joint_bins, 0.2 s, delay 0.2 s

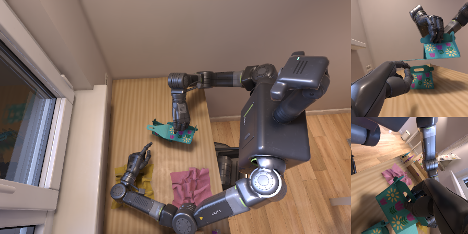R joints 50 18 -35 113 87 -99 -45, 346 -5 1011, 9 18 -98, -46 88 11, 0, tips 18 46 124, 21 61 127, 4 53 125, -12 52 120, -27 83 109. L joints 53 31 -53 50 137 -89 -72, 474 135 893, -43 -63 -65, -23 77 -59, 0, tips 33 -78 94, 29 -110 121, 5 -40 64, -10 -38 58, -22 -38 55. Torso joints 308. Base. Camera 329 373 1861, 5 -44 -90, -98 -19 3

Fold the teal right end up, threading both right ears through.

128 128 128 129 128 128 128 0 128 128 128 128 128 128 128 128 128 128 128 128 128 128 128 128 128 128 129 128 129 129 0 128 128 128 128 128 128 128 128 128 128 128 128 128 128 128 128 128 128 128
